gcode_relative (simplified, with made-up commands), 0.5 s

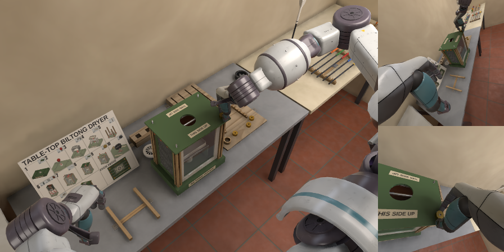R 597 -113 299, -1 -1 -100, 86 -50 0, 12, tips 19 36 153, 23 80 155, 9 55 87. L 458 520 439, 0 0 -100, -70 71 0, 77, tips 21 -9 154, 30 -106 155, 6 -107 154. Base. Camera 11 572 1241, 50 -43 -75, -65 -76 0

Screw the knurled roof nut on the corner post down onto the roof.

T1 G91 G1 X0.0 Y0.0 Z0.0 A0.0 B0.0 C0.0 S1.5
T1 M100 (thumb) -18.6 9.6 0.3
T1 M100 (index) 17.4 -9.6 0.2
